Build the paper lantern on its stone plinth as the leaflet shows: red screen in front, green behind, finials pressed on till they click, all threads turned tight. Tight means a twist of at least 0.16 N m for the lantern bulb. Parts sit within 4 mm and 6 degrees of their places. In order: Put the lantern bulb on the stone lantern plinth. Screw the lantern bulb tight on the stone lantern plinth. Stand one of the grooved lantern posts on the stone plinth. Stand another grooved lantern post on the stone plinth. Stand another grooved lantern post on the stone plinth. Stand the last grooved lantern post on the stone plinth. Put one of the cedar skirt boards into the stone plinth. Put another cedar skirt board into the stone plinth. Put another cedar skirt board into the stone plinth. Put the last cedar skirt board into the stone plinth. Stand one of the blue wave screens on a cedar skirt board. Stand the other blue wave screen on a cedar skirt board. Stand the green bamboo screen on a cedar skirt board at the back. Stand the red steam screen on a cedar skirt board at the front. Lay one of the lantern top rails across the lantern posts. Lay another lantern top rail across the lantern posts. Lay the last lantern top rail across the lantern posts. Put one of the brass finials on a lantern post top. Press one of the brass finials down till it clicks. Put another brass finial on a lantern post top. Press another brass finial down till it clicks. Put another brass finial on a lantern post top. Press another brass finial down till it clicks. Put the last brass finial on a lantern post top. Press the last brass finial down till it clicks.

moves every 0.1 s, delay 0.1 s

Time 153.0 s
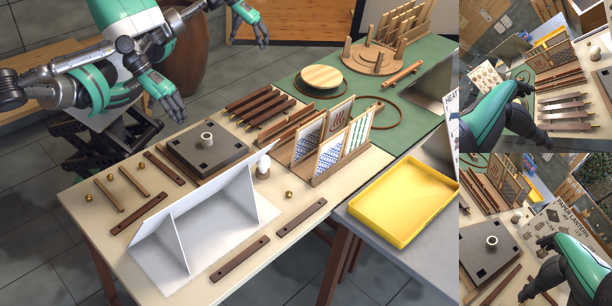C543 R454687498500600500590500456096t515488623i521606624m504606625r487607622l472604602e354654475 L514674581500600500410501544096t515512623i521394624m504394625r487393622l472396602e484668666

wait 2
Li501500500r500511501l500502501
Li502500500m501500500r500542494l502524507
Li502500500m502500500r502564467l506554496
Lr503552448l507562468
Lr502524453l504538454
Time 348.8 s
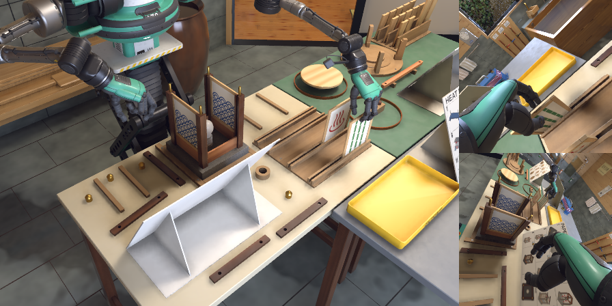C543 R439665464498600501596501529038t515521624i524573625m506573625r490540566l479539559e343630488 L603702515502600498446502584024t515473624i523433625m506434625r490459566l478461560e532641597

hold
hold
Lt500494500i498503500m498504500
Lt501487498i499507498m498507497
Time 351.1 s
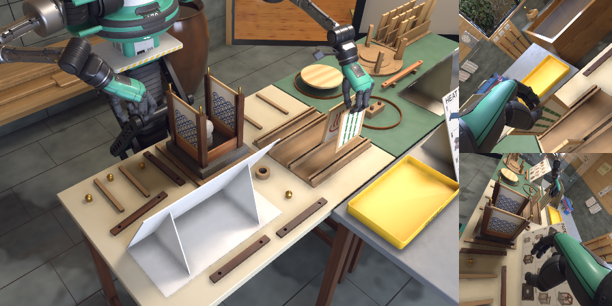C543 R439665464498600501596501529038t515521624i524573625m506573625r490540566l479539559e343630488 L591691511502600498446503584000t517457622i522441623m505444621r490459566l478461560e536633605

L445468477499502501500e501481505
L445466477499502501500e500481498
L446465479e498480496
L447464480499501501500
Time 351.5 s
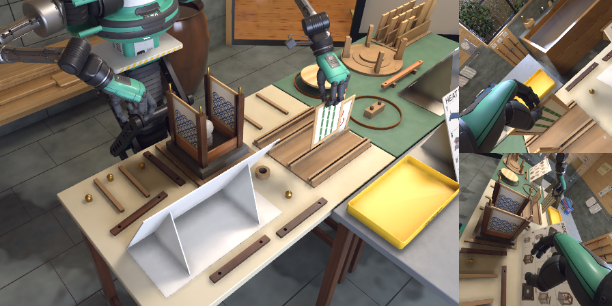C543 R439665464498600501596501529038t515521624i524573625m506573625r490540566l479539559e343631488 L568678501501600496448504585000t517457622i522441623m505444621r490459566l478461560e537626607

L447462482499502501500
L446463486
L446461489500501501500
L445461492e493479489
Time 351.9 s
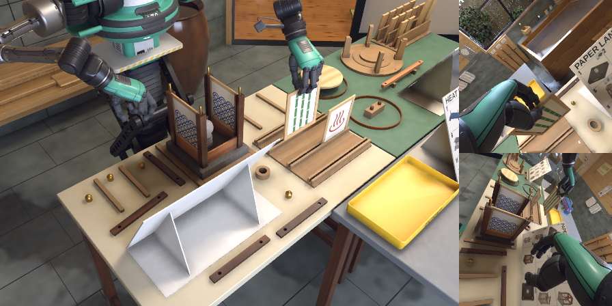C543 R439665464498600501596501529038t515521624i524573625m506573625r490540566l479539559e343630488 L545662494501600495449505586000t517457622i522441623m505444621r490459566l478461560e535619604

L444462496e492476491
L443464500500501500500e491476491
L442465504
L442467507
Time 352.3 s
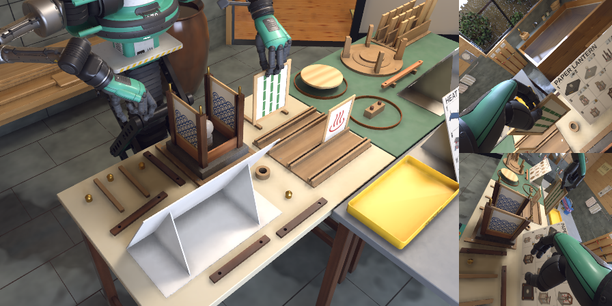C543 R439665464498600501596501529038t515521624i524573625m506573625r490540566l479539559e343630488 L521646493501600495450505587000t517457622i522441623m505444621r490459566l478461560e532609600

L443469510
L445473512
L452481512e489482493
L462489511
